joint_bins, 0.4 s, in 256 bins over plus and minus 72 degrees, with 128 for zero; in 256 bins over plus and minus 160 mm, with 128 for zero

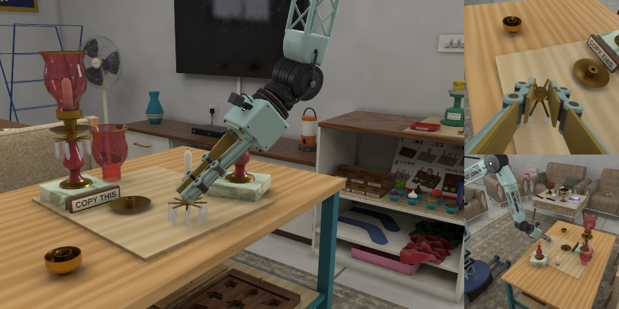R joints -13 60 108 124 41 12, 861 378 80, 37 64 -67, 87 -50 0, 24. Torso joints 228. Base. Camera 248 1016 390, 60 -76 -26, -79 -62 0

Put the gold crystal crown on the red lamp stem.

128 128 128 128 128 128 18 128 128 128 128
